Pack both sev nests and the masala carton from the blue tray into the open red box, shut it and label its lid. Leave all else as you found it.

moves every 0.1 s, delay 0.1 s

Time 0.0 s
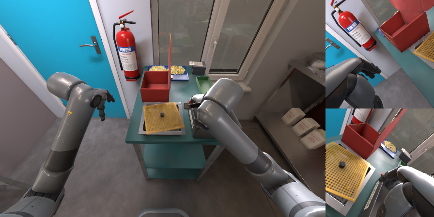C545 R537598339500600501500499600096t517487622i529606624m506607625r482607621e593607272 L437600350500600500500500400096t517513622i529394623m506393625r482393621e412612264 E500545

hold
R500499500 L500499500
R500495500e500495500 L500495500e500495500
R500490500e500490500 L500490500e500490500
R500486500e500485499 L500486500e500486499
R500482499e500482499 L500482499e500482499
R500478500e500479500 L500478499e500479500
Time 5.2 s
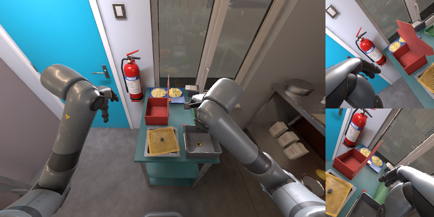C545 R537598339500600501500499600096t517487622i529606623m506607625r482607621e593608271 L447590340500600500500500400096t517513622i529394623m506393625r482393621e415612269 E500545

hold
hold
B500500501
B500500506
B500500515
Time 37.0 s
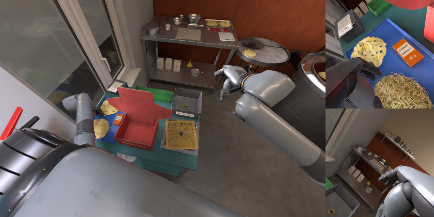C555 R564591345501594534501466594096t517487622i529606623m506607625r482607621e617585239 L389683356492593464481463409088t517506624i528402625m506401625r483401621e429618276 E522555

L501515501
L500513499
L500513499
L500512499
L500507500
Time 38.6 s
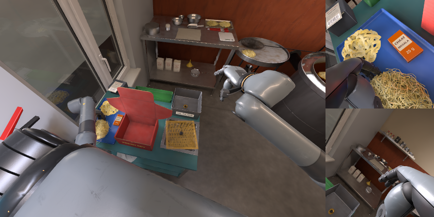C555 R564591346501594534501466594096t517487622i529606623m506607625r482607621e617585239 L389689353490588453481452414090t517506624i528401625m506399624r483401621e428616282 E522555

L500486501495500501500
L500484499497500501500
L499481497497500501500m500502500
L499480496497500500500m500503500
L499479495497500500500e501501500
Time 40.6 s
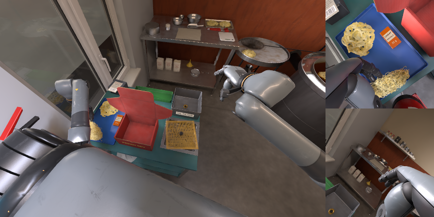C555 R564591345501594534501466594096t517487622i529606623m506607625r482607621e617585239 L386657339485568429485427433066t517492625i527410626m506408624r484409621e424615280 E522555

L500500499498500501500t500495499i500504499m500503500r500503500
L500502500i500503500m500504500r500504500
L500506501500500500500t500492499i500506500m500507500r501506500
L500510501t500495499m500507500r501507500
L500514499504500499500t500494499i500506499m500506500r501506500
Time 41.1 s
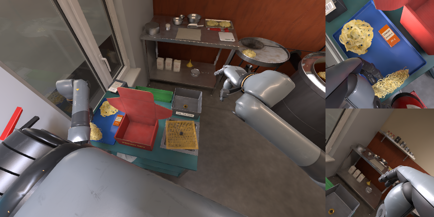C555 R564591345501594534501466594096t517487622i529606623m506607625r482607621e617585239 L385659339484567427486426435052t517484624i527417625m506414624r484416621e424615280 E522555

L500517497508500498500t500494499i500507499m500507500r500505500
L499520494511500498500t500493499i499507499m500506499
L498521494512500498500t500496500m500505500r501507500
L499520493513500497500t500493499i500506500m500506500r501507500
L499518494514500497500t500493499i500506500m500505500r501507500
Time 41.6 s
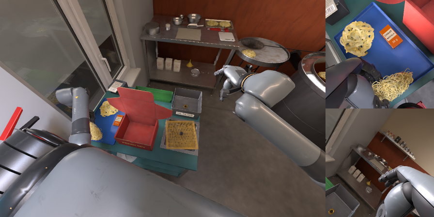C555 R564591346501594534501466594096t517487622i529606623m506607625r482607621e617585239 L385669338487579440483438423035t517476623i526426624m506423624r485425621e427618271 E522555

L499512497t501492499i500506500m500505500
L500505500503500500500t501491498i500506499m500504499r500502500
L501503503t501490498i500506499m500504499
L501502503
Li500506499m500503500r500502499
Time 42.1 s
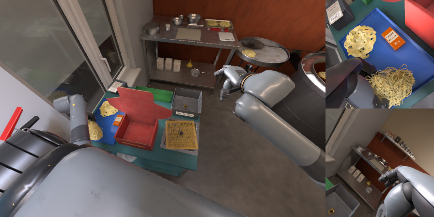C555 R564591346500594534501466594096t517487622i529606623m506607625r482607621e617585239 L385673338488585449482447417029t517474622i526429624m506428624r485428621e428619268 E522555

hold
hold
L515483500506504498500r500501500
L531466501513508496500e512506474
L538459500516510496500e503502464
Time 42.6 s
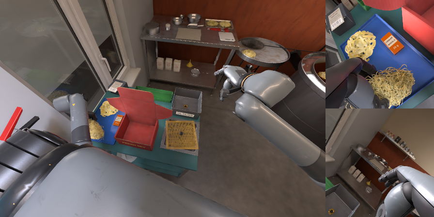C555 R564591345501594534501466594096t517487622i529606623m506607625r482607621e617585238 L392667338488590457476456414029t517475623i526429624m506428625r485428621e432621262 E522555

L539460498514510496500e490497461
L535466497509513496500e484494471
L530474498504517497500e488495486
L528479498501519498500t502489498i499507499m500504499
L529480498501519498500
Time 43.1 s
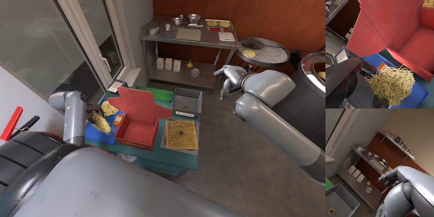C555 R564591346501594534501466594096t517487622i529606623m506607625r482607621e617585239 L410651338484596475451471418029t517474623i526429624m506428625r485428621e427619250 E522555

L530479497501519498500
L531480496501520499500
L531483496501520499500
L530486498500519499500e490496503
L526491499499519500500e481492504
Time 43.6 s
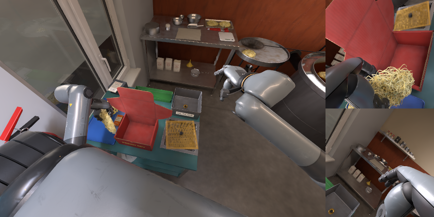C555 R564591346501594534501466594096t517487622i529606623m506607625r482607621e617585239 L426641336479596484424474440029t518474623i526429625m506429625r485429621e424618250 E522555

L520495500499519502500e474488504
L518497500499519502500e474487506
L519497500500519502500e480490509
L519498500500519502500e479488511
L519499500499519502500e480488513
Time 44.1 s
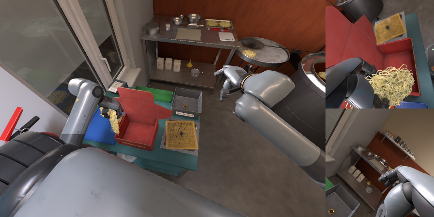C555 R564591345501594534501466594096t517487622i529606623m506607625r482607621e617585239 L436639336470595493409469471029t518474623i526429625m506429625r485429621e411611254 E522555

L519500500499519502500
L519501500499519502500
L519500501500518503500t500490498e486489517
L519500501500518503500e484486519
L519501499499519502500
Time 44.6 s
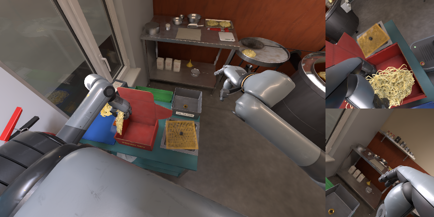C555 R564591345501594534501466594096t517487622i529606623m506607625r482607621e617585239 L446640337464593503407464505029t517475623i526429625m506429625r485429621e404606263 E522555

L518501499499518502500
L511500500500511501500
hold
hold
hold
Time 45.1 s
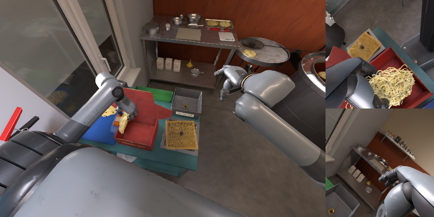C555 R564591345501594534501466594096t517487622i529606623m506607625r482607621e617585239 L451640337463593509410462521029t517475623i526429625m506429625r485429621e403605268 E522555

hold
L501519500500500502500
L501540501501500504500
L501548501501500505500
L501547501501500505500
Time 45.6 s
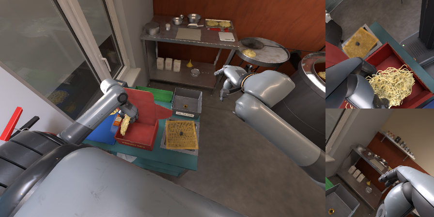C555 R564591345501594534501466594096t517487622i529606623m506607625r482607621e617585239 L451654337459591509412458520029t517475623i526429625m506429625r485429621e404605267 E522555

L500544500501500504500
L499541500502500504500
L498532500
L498522500t501492498i500505499m500503499e506505497
L500512500t500497500i500502500m500501500r500501500
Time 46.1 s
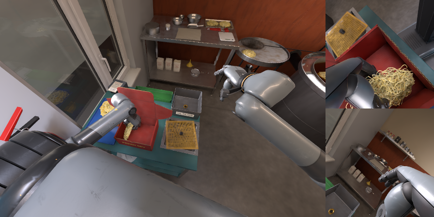C555 R564591345501594534501466594096t517487622i529606623m506607625r482607621e617585239 L450673337454588510414453520029t517475623i526429625m506429624r485429621e407608266 E522555

L503504499t500501500i500499500m500499500r500499500
L504503498t500501500i500498500m500498500r500498500
L506503499t500499500i500499500m500499500r500499500
L509504499t501500500i500499500m500499500r500499500
L511505498t500502500i500498500m500497500r500497500
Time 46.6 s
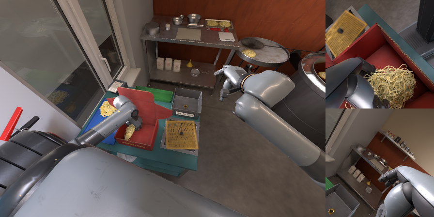C555 R564591345501594534501466594096t517487622i529606623m506607625r482607621e617585239 L454675337454588511414453520033t517476623i526427625m506427625r485427621e409609267 E522555

L511507497t500511500i501491500m500492500r499492500
L511509497t500505500i500498500m500498500r500498500
L511512497t500508500i501495500m500495500r500495500
L509513498t500503500i500499500m500498500r500498500
L507513498t500508500i501492500m500492500r499492500
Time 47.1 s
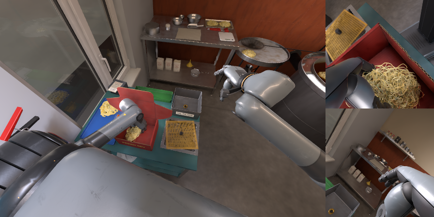C555 R564591345501594534501466594096t517487622i529606623m506607625r482607621e617585239 L459681336454588511414453520048t517485623i527420625m506420625r485420621e412612267 E522555

L506513499t500502500i500497500m500498500r500498500
L504513499t500506500i501492500m500494500r499494500
L503513499t500502500i500496500m500498500r500498500
L503511499t500508500i501490499m500492500r499493500
L502510499t500504500i500496499m500497500r500498500
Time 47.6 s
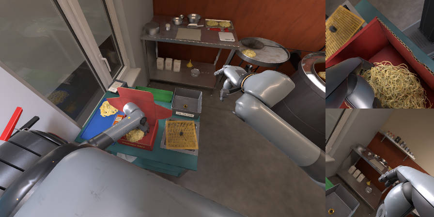C555 R564591345501594534501466594096t517487622i529606623m506607625r482607621e617585239 L462687335454588511414453519065t516493623i527410625m506413625r484414621e415613268 E522555

L501507500500500499500t501509500i501492499m500493500r499493500
L501504500499500498500t501505500i500496500m500497500r500497500
L503502499499500496500t501510500i501491500m500492500r499492500
L506500499499500495500t500507500i501491500m500493500r499492500
L510500498499500495500
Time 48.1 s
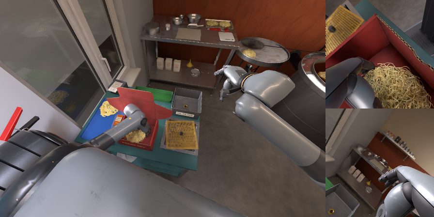C555 R564591345501594534501466594096t517487622i529606623m506607625r482607621e617585239 L464689335458590510412457520089t517506623i529397624m506403625r483404622e416613268 E522555

L512498497499500494500t499500500i500502501m500497500
L504483499498500491500i499506501
L494470500497500486500i499506501
L484479499496500483500t500499500e485492487
L477496495496500482500m500501500
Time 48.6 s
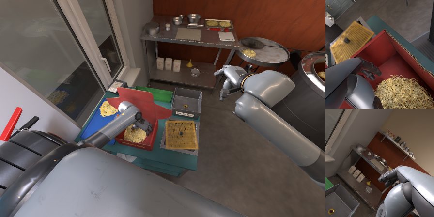C555 R564591345500594534501466594096t517487622i529606623m506607625r482607621e616585239 L464682334477597505405477522088t516506623i528401625m506400625r483401621e411611264 E522555

L475504494496500482500
L476505495496500482500
L476506495495500482500
L478506495496500484500
L485509496498499490500
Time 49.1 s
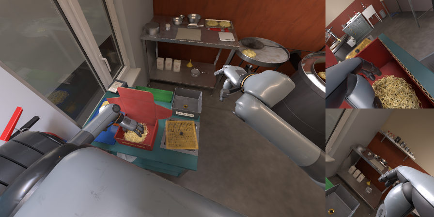C555 R564591345500594534501466594096t517487622i529606623m506607625r482607621e617585239 L453684330510599498403511522087t517505623i528401625m506401625r483401621e408609260 E522555

L493512497
L503509500
L510503504
L513500505
L512500505
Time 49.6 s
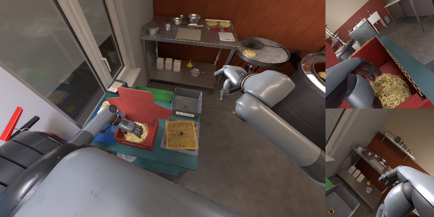C555 R564591345501594534501466594096t517487622i529606623m506607625r482607621e617585239 L454688331513599497403514521088t517506623i528401625m506401625r483401621e410610262 E522555

L507500503
hold
hold
hold
L501477503
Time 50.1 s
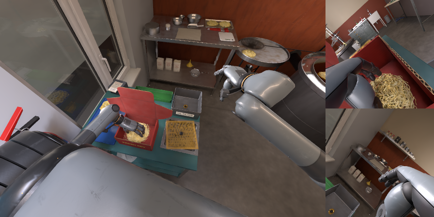C555 R564591345501594534501466594096t517487622i529606623m506607625r482607621e617585239 L456688332513599497403513521088t517506623i528401625m506401625r483401621e410611263 E522555

L502455506
L500446507
L496448506499499500500
L485458505499490501500
L473470505499480502500
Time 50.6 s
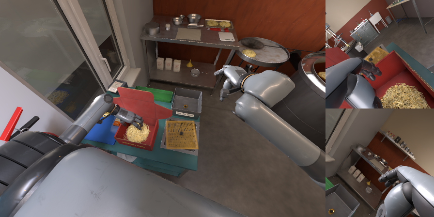C555 R564591345500594534501466594096t517487622i529606623m506607625r482607621e617585239 L454663335512599498402512515088t517506623i528401625m506401625r483401621e403605259 E522555

L462481504499474504500e494494471
L455488504499470505500
L453492504499468505500
L453493505499469505500
L454496507498469505500
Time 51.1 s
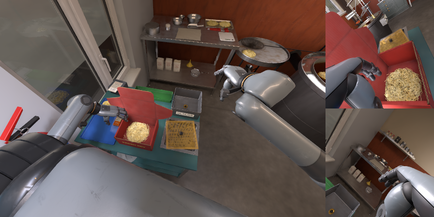C555 R564591346500594534501466594096t517487622i529606623m506607625r482607621e617585239 L431656338504600501408504462088t517506623i528401625m506401625r483401621e401602244 E522555

L455499510498469505500
L455503514496469505500
L455507519494469505500
L457511523493469505500
L460514527493470505500e506510524
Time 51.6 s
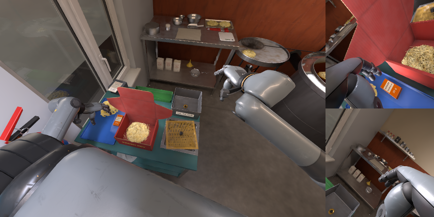C555 R564591346501594534501466594096t517487622i529606623m506607625r482607621e617585239 L406658346497600492444491417088t517506623i528401625m506401625r483401621e403603245 E522555

L466515532494473505500e507511532
L474515538496476504500
L485514545499483503500
L495514550501490502500
L502513553502493501500
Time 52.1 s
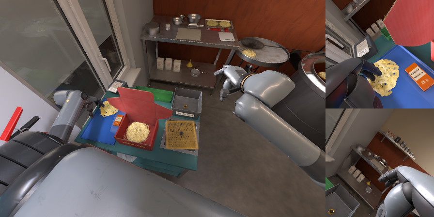C555 R564591345501594534501466594096t517487622i529606623m506607625r482607621e617585239 L394666367497599484480484403088t517506623i528401625m506401625r483401621e407608266 E522555

L504512550502494500500
L503507532502496501500
hold
hold
hold
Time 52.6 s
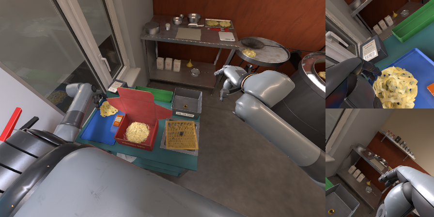C555 R564591345501594534501466594096t517487622i529606623m506607625r482607621e617585239 L395669381498599486486486402088t517506623i528401625m506401625r483401621e410607278 E522555

hold
hold
L501501502
hold
hold
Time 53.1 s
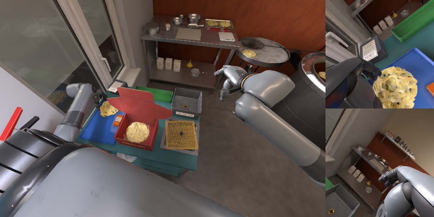C555 R564591345501594534501466594096t517487622i529606623m506607625r482607621e617585239 L395669381498599486486486402088t517506623i528401625m506401625r483401621e411607278 E522555

hold
L500500500e507504503
Le518510506
Le526514508
Le528513510
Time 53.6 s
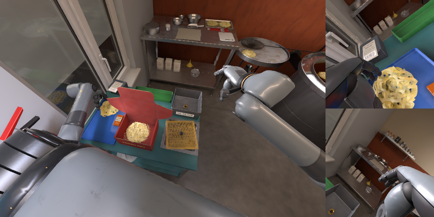C555 R564591345501594534501466594096t517487622i529606623m506607625r482607621e617585239 L395669382498599487486486402088t517506623i528401625m506401625r483401621e417611281 E522555

L501500499e528511512
L501501499e523507511
Le512503506
L500500500
hold
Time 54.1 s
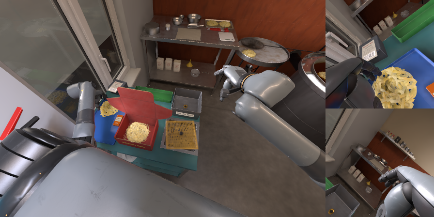C555 R564591345501594534501466594096t517487622i529606623m506607625r482607621e617585239 L395669382498599487486486402088t517506623i528401625m506401625r483401621e426614284 E522555

hold
hold
L505512512500498499500
L509525525501495499500
L511530531501493500500
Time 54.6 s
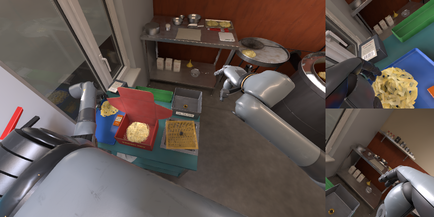C555 R564591346501594534501466594096t517487622i529606623m506607625r482607621e617585239 L397675387499599487489487401088t517506623i528401625m506401625r483401621e428613290 E522555

L510530529501493501500
L508528519
L503523506
L497513487498501500500
L492503471495502500500
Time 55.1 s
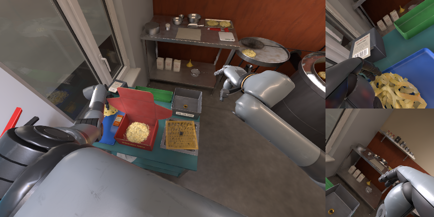C555 R564591345500594534501466594096t517487622i529606623m506607625r482607621e617585239 L399687393499599486495486401088t517505623i528401625m506401625r483401621e430608299 E522555

L491499463494503500500
L491500461494503501500
L491500462494503501500m500501500
L491500462494502500500
L491500463494502500500
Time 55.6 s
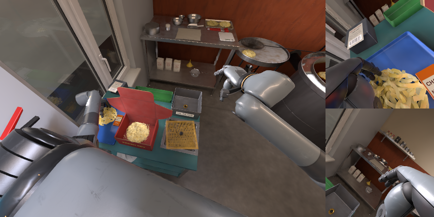C555 R564591345500594534501466594096t517487622i529606623m506607625r482607621e617585239 L394686373497597477490476403088t517505623i528401625m506401625r483401621e427615283 E522555

L491499462493502500500e498507475
L492499461493503500500
L492500462494503500500
L491500462494502500500m500501500
L493500467494502500500
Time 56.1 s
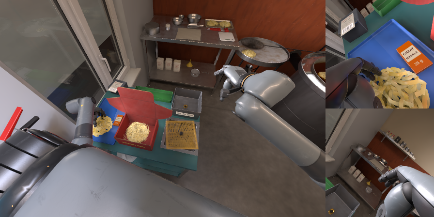C555 R564591345500594534501466594096t517487622i529606623m506607625r482607621e617585239 L390685353495594467486467407088t517505623i528401625m506401624r483401621e425618269 E522555

L497500491496503500500
L501502516498504500500
L502506519
L502511508499501500500m500499500
L501512500
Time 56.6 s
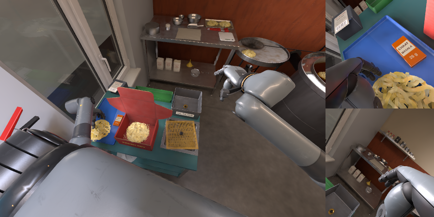C555 R564591345501594534501466594096t517487622i529606623m506607625r482607621e617585238 L390688354493593464482463409087t517505623i528401625m506402624r483401621e424617272 E522555

L500511497
L500506498
hold
hold
hold
